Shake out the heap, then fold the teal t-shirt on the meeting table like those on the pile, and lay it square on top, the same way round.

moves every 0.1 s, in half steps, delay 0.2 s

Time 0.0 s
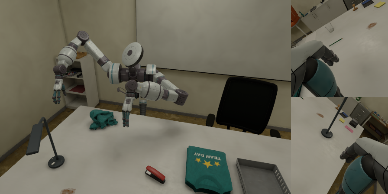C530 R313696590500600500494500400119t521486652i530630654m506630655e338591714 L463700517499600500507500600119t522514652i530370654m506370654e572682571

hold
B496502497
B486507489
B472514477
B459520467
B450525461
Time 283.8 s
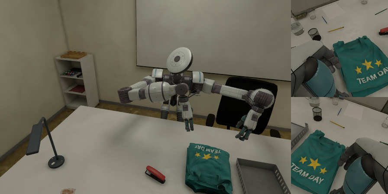C530 R577689490534593517480525405067t521514653i530602655m506602655e461665548 L650689470480592532532475591068t521486653i530398655m506398655e728678563

L479560512489504496500t501492500i500504500m500502500
L478568514489506494500t500498500i500502500m500502500
L480568514489506494500t500495500i500504500m500503500
L481570512487506495500t499500500i500501500m500501500
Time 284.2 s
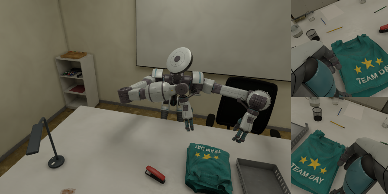C530 R577689490534593517480525405067t521514653i530602655m506602655e461665548 L647698471483595527534480592063t521483653i530400655m506400655e730680567

L483570511487506495500t500498500i500502500m500501500e517508529
L485570512489506496500t501492499i500506499m500503499
L486570510489506496500t500498500i500503500m500503500
L488574511489504496500t500498500m500502500
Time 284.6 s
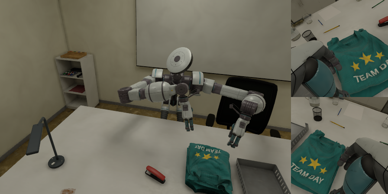C530 R577689490534593517480525405067t521514653i530602655m506602655e461665548 L643712473488597520537486592057t521480653i530403655m506402655e732683571

L490568509489504496500t500495499i500504500m500503500
L493556508491504497500t500501500i500501500
L496542505492502497500m500502500
L497522501
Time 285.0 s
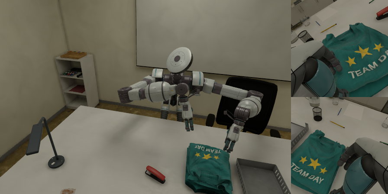C530 R577689490534593517480525405067t521514653i530602655m506602655e461665548 L641727475492599512540492591049t522475653i530407655m506405654e734686575

hold
L500500500
hold
L500502500
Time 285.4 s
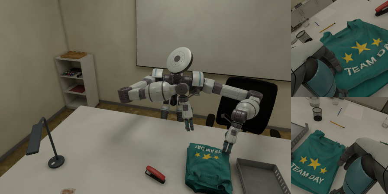C530 R577689490534593517480525405067t521514653i530602655m506602655e461664548 L640732476493599509541495591049t521477653i530407655m506407654e735687577

L500512500497500501500
L500524500495500502500
L502532501492500504500
L502530501492502504500
L501532503493502502500
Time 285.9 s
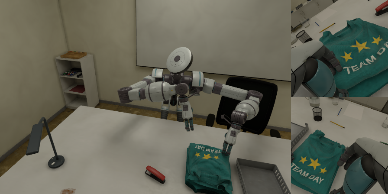C530 R577689490534593517480525405067t521514653i530602655m506602655e461664548 L640736476492599507541497591050t521477653i530407655m506407654e736687578

L499532502493500502500
L499532502494500504500
L502530501494500504500
L502520501
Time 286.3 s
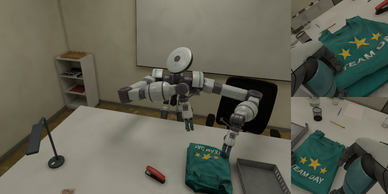C530 R577689490534593517480525405067t521514653i530602655m506602655e461665548 L640742476490600502541502591050t521477653i530407655m506407654e737688581

hold
hold
hold
hold
Lt500499500
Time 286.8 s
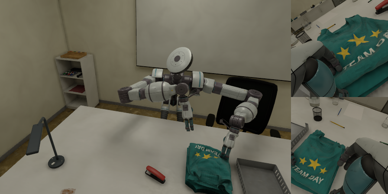C530 R577689490534593517480525405067t521514653i530602655m506602655e461665548 L640745476489599500541505591048t522476653i530408655m506407654e738688583

Lt500498500i500501500
Lt499500500i500501500
L499500497t500497500i500504500m500503500
Lt500495500m500502500
L499502497t501500500i501500500m500500501
L499502497t500498500i500502500m500502500
L499502497t500496500i500505500m500505500
L499500497t500496500i500505500m500506500
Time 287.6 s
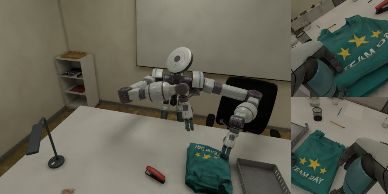C530 R577689490534593517480525405067t521514653i530602655m506602655e461664548 L640745475489599500541505591044t522474653i530410655m506409655e737689582

L499500497t500496500i500505500m500505500
L499500497t500496500i500505500m500505500
L499502497i500505500m500505500
L499502497t500495500i500505500m500505500
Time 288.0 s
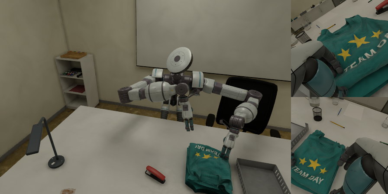C530 R577689490534593517480525405067t521514653i530602655m506602655e461664548 L640745475489599500541505591034t522469653i530416655m506415655e737689582

Li500505500m500505500
L499500497t500495500i500505500m500505500
Lt499495500i500506500m500505500
L499502497t499495500i500506500m500505500
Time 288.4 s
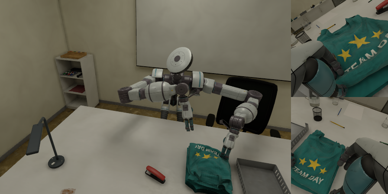C530 R577689490534593517480525405067t521514653i530602655m506602655e461664548 L640746475489599500541505591023t522465653i530421655m506421655e737689581

Lt500495500i500506500m500506500
L499502497t500495500i500505500m500506500e501492498
Lt500494500e501490498
Lt500494499i500506499m500506499
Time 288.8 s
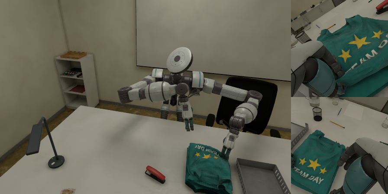C530 R577689490534593517480525405067t521514653i530602655m506602655e461664548 L639746474489599500541505591012t521460654i530428655m506427655e737689581

Lt500493499i500508499m500506499
Lt500493499m500506499
Lt500498499m500506499
Li500502499m500506500
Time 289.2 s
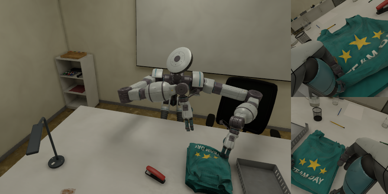C530 R577689490534593517480525405067t521514653i530602655m506602655e461665548 L639746474489599500541505591005t521457654i530431656m506432655e737688580

Lt501492498i499506498m500502499
Lt502478494i499514495m501505497
Lt504466488i499522491m501508494
Lt504462484i499525489m501511494
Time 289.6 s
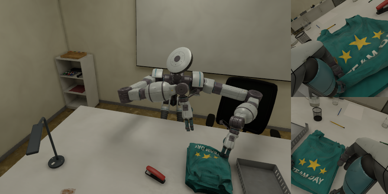C530 R577689490534593517480525405067t521514653i530602655m506602655e461665548 L639746474489599500541505591003t521457654i530433656m506435655e737688580

Lm501512494
hold
Lt505464484i498525488
hold
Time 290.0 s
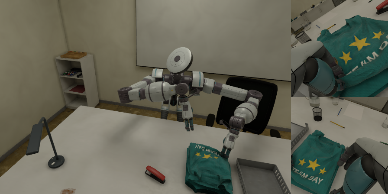C530 R577689490534593517480525405067t521514653i530602655m506602655e461665548 L639746474489599500541505591000t520454654i529434655m506436654e737688580

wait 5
L500500506
L500498513
L501498515
L501498515
L500498517
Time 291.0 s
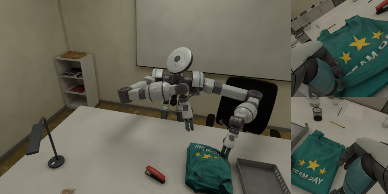C530 R577689490534593517480525405067t521514653i530602655m506602655e461665548 L639745475489599500541505591000t521454654i530434655m506436654e737688581

L500498517
L500498517
L501498515
L500498511
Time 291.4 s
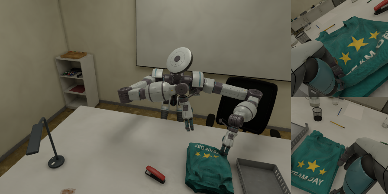C530 R577689490534593517480525405067t521514653i530602655m506602655e461665548 L639745478489599499541505591000t521454654i530434655m506436654e738687584

hold
hold
hold
hold
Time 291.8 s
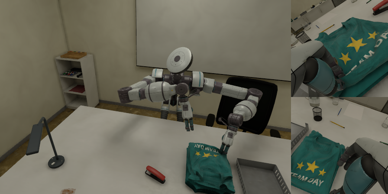C530 R577689490534593517480525405067t521514653i530602655m506602655e461665548 L639744480489599500541505591000t521454654i530434655m506436654e739686585

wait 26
Li498525489
Lt504472489i499519492m500507496
Lt502487496i499506497m500500499
Lt500498499i498497499m499495500
Lt500499499i498496499m500494500
Li499498499m500495501
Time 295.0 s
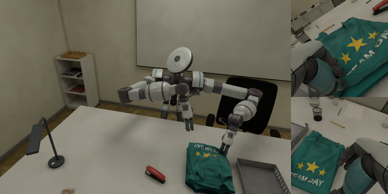C530 R577689490534593517480525405067t521514653i530602655m506602655e461665548 L639744480489599500541505591000t521454654i532434656m506436654e739686585

Lt501500500i499499499m500496500
L501500503t501503500i499497499m500496500
Lm500499500
L501498503t501506500i500494499m500497500
